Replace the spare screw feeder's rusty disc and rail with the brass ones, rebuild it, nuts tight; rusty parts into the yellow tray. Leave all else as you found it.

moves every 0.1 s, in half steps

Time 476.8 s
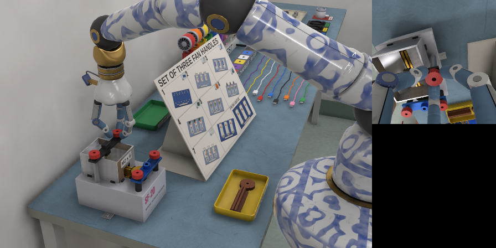C529 R452637485500600500592500538020t500482646i515509646m484509646e513548438

R500498500502610501500
R500498500502604501500
R500498500500568500500
hold
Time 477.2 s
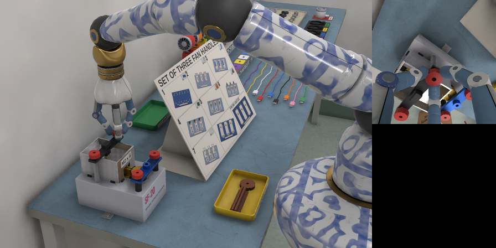C529 R452637485500600500596500470020t500482646i515509646m485509646e511550435

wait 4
R500496500
hold
hold
Rt500510495i486493493m513492493
Rt500504499i495497498m504497498
Rt500499500i501500500m499500500
R500496500500492500500t500499500i501500500m499501500
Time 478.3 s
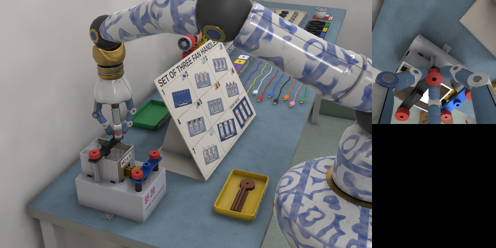C529 R452636485500600500596499471022t500481647i516510647m483510647e511550435

R500498500500452500500t500498500i502501500m499501500
R502500501500408500500t500498499i502501499m499501499
R502500501498384499500t500497499i502501499m498501499
R502500501498378499500t500498500
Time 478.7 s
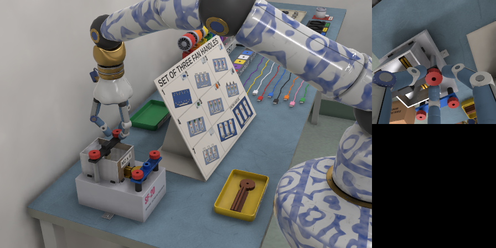C529 R452636485500600500597500525027t500479646i518511646m482511646e513548438

R500500500498378499500
R501500498498378499500i501500500
R500498500498378499500
R500500500498378499500e508492518
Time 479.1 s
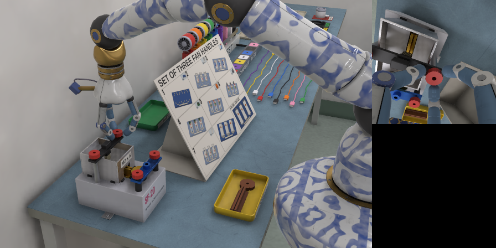C529 R452636485500600500543500590029t500478647i519511646m480512646e515546443

R500500500498378499500t500499500m500500501
R500500500498380499500
R502500501498380499500
R500500500498378499500
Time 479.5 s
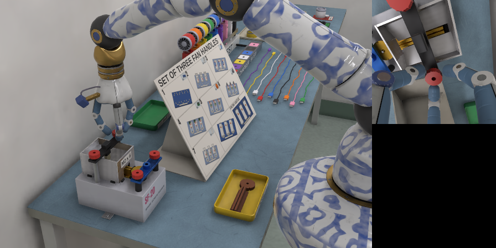C529 R452636485500600500459500591030t500477647i520511646m480512647e517544447

R500500500498378499500
R500500500498378499500
R502500501498378499500
R500498500500378500500
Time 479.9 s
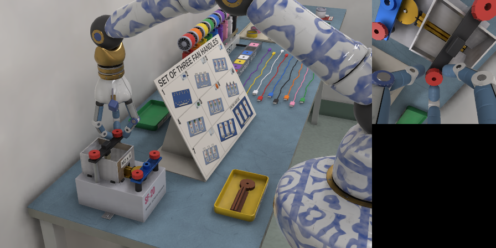C529 R452636485500600500403500526030t500477647i520511646m480512647e520544452

R500498500500378500500
R501500498498378499500
R500500500498378499500
R500500500498380499500
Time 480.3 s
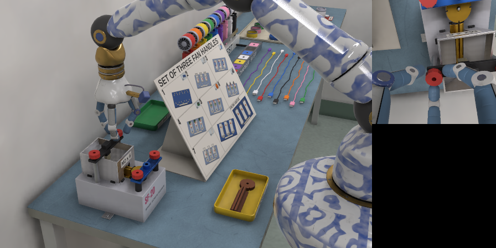C529 R452636485500600500418500442030t500477647i520511646m480512647e522543458

R502500501498380499500
R502500501500378500500
R500500500500378500500
R501500498500378500500
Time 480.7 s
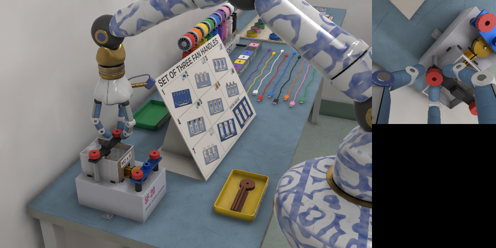C529 R452636485500600500492500400030t500477647i520511646m480512647e525544463

R500500500498378499500
R500500500498386499500
R500500500500428500500
R500500500500472500500
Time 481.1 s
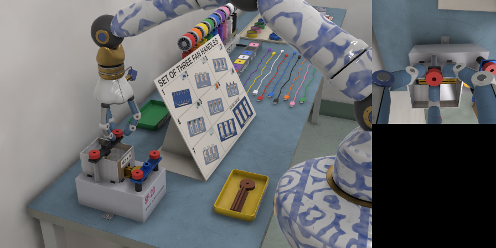C529 R452636485500600500561500421030t500477647i520511646m480512647e526546467

hold
hold
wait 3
R501500498
hold
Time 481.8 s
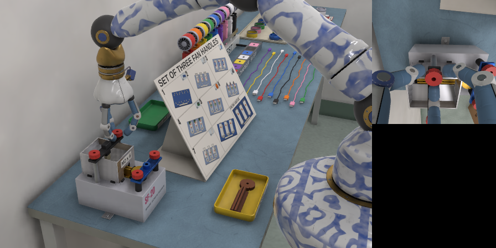C529 R452636485500600500563500422030t500477647i520511646m480512647e526546468

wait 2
Rt500505500i496498500m505497500
hold
Rt500505500m505497500
Rt500500499i496498500m501499499
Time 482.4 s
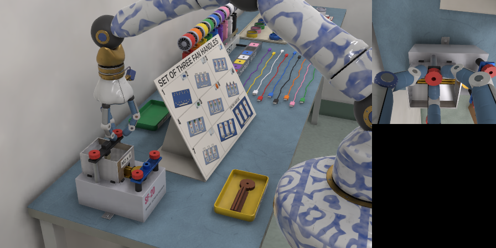C529 R452636485500600500563500422024t500480647i517510647m484510648e526546468

Rt500505498i495497498m506496497
R502500501500508500500t500511495i487493493m514492492
R500500500500542500500t500517493i482490489m520488489
R500500500502580501500t500513494i486492492m516490491
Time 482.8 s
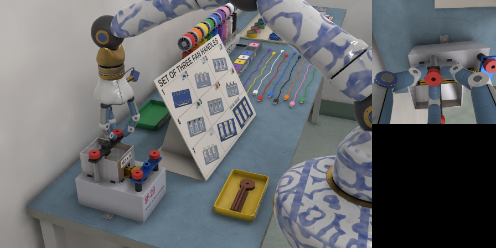C529 R452636485500600500547500412020t500481646i515509646m486510646e526546467

R500500500502600501500t500513494i486491492m516489491
R502500501500606500500t500515493i484490490m517488489
R502500501500606500500t500517492i482489489m519487488
R502500501500606500500t500517491i481489488m520486487
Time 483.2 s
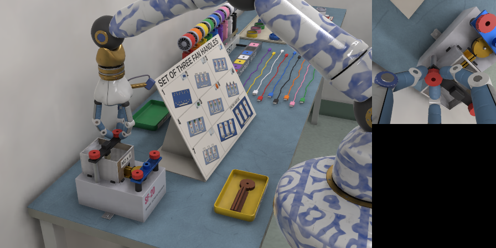C529 R452637484500600500473500404020t500481646i515509646m486510646e524544463

R502500501500606500500
R502498501500606500500m520485487
R502498501503606499500
R502498501503606499500
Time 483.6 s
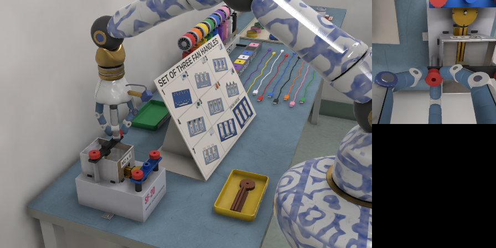C529 R452637485500600500414500449020t500482646i515509646m486511646e522544458

R502498501500606500500t500516492m519483486
R502498501500606500500
R502498501500606500500
R503498499502606501500
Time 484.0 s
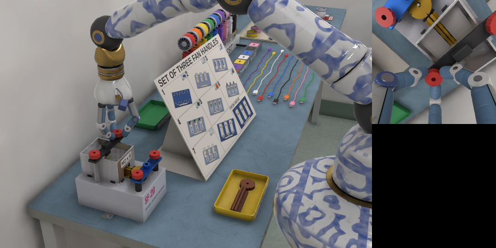C529 R452637485500600500403500522020t500482646i515509646m486511646e520544454

R503498499502606501500m518482487
R503498499502604501500
R503498499500604500500
R503498499500602500500
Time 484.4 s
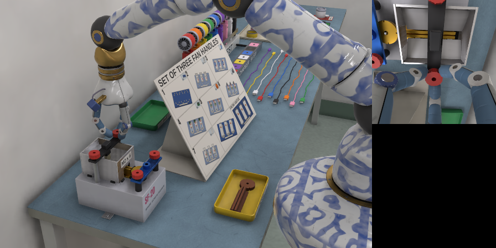C529 R452637485500600500437500577020t500482646i516507646m486510646e518544449

R501498498500588500500i479492488
R501498498502572501500e490506476
R501500498502564501500t500515493i479495490m515484489
R500498500502562501500t500516492i477495488m516482487
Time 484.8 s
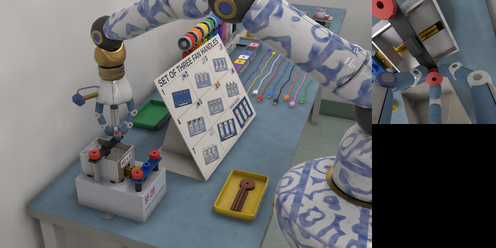C529 R452637485500600500488500599019t500482646i517506646m487510646e516545445

R500498500500560500500i476495488
R500500500500558500500i476496488m516481487
R498500499500544500500m515480487
R500498500502530501500i475497488
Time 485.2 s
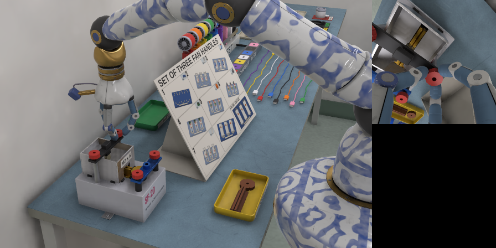C529 R452637485501600500528500596020t500482646i517505646m487511646e515546443

R500498500502522501500
R500500500500496500500i474498488m515479487
hold
Ri474499487m514478486
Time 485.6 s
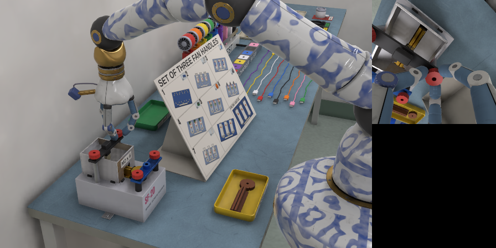C529 R452637485500600500527500596019t500482646i517506646m487510646e515546443

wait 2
Rt500511495i481497492m512485491
Rt500503499i495499498m504496498
Rt500499500i501500500m500501500
R500498500t500499500m499501500
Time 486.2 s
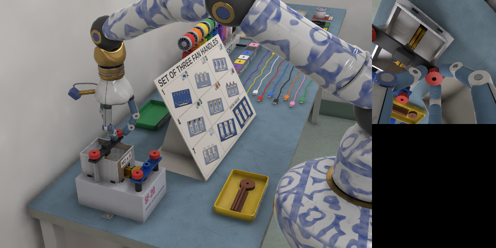C529 R452637485500600500528500596023t500480646i519507646m486511646e515546443

R500486500t500498500i501501500m498500500
R500472500500498500500t500498500i501502500m498500500
R503460499500490500500t500494500i505504500m493503500
R503458499500482500500t500488500i509508500m488505500
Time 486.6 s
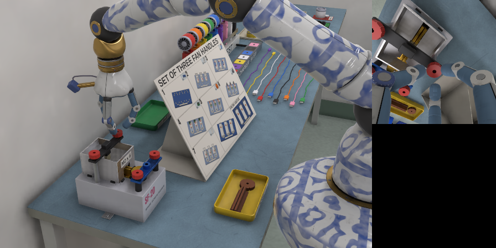C529 R452631484500600500523500597031t500476646i521509646m481513647e516544442

R506460497500478500500t500484500i513510500m484507500
R512460495498476499500t500483500i515511500m484508500
R518464492498476499500
R523468492500476500500i506504500
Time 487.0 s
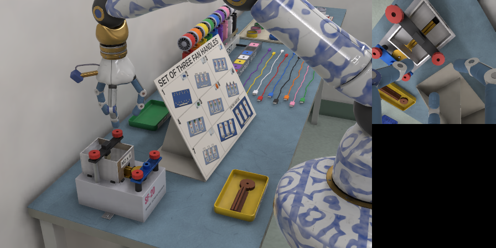C529 R455623483500600500506500600067t500458647i536520646m465521647e520539442

R527472487500476500500
R533476486500474500500
R536480483498474499500m499500500
R539484482499472497500
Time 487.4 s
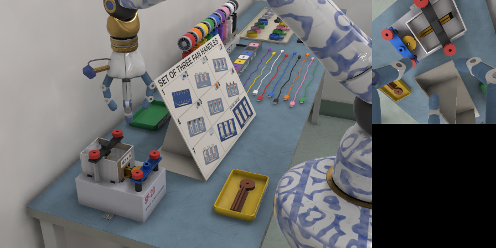C529 R462618480500600500488500599069t500457647i537521646m463521647e526531440

R545486479499470497500
R549490476500468500500
R552494476500468500500
R548496478498470499500
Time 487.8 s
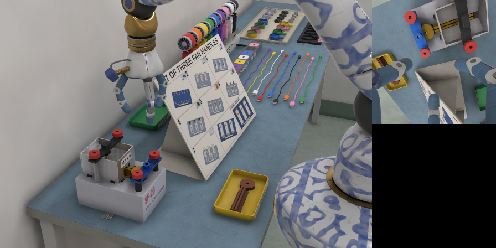C529 R472617475500600500465500594069t500457647i537521646m463521647e535523437

R530498487499480497500
hold
hold
R500500500
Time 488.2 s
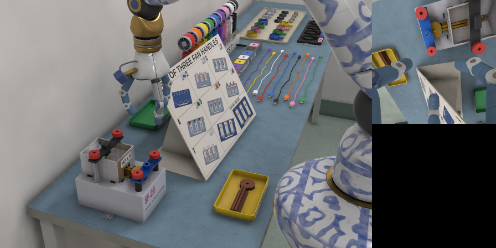C529 R475617474500600500460500591069t500457647i537521646m463521647e538521437

hold
hold
hold
hold
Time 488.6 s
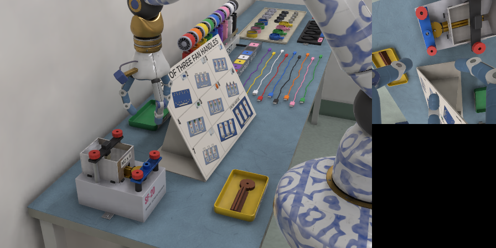C529 R475617474501600500460500592069t500457647i537521646m463521647e538521437

hold
hold
hold
hold
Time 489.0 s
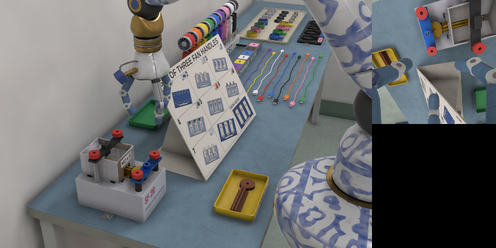C529 R475617474501600500460500592069t500457647i537521646m463521647e538521437

done
